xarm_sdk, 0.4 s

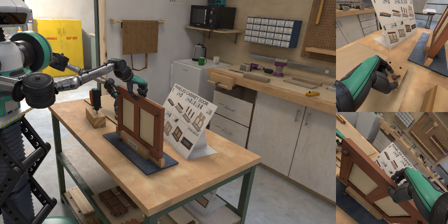R 549 173 280, 8 11 -99, 54 83 14, 12, tips 21 44 119, 23 73 125, 3 69 124, -10 40 66, -21 39 60. L 364 513 52, 3 -61 -79, -100 -6 1, 15, tips 15 -26 124, 15 -68 126, 6 -43 74, -10 -40 66, -22 -39 60. Base. Camera 829 -1025 700, -10 93 -37, 99 13 6
right.set_servo_cartesian([548.6, 172.9, 280.1, 172.2, 0.7, 146.7])
right.set_gripper_position(105)
right.move_thumb(21.1, 44.5, 118.8)
right.move_index(22.6, 73.3, 125.0)
right.move_middle(2.6, 69.3, 124.0)
right.move_ring(-10.0, 40.3, 66.3)
right.move_little(-20.9, 39.1, 59.5)
left.set_servo_cartesian([364.0, 513.3, 52.4, 179.6, -37.7, -86.2])
left.set_gripper_position(132)
left.move_thumb(14.8, -25.9, 124.2)
left.move_index(15.1, -68.2, 125.5)
left.move_middle(6.4, -43.5, 74.0)
left.move_ring(-9.8, -40.4, 66.1)
left.move_little(-21.7, -39.3, 59.6)
base.move(0.0, 0.0, 0.0)

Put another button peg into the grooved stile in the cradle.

right.set_servo_cartesian([548.2, 172.7, 280.6, 172.2, 0.6, 146.7])
right.set_gripper_position(0)
right.move_thumb(22.0, 71.3, 101.7)
right.move_index(21.3, 50.5, 118.1)
right.move_middle(4.2, 50.9, 116.0)
right.move_little(-21.4, 39.0, 58.9)
left.set_servo_cartesian([364.0, 512.3, 50.6, 179.7, -37.7, -86.2])
left.set_gripper_position(135)
left.move_thumb(14.4, -25.7, 124.0)
left.move_index(14.8, -68.5, 125.2)
left.move_middle(5.9, -43.5, 73.8)
left.move_ring(-10.3, -40.4, 65.9)
left.move_little(-21.0, -39.3, 59.5)
base.move(-0.1, 0.1, 0.0)
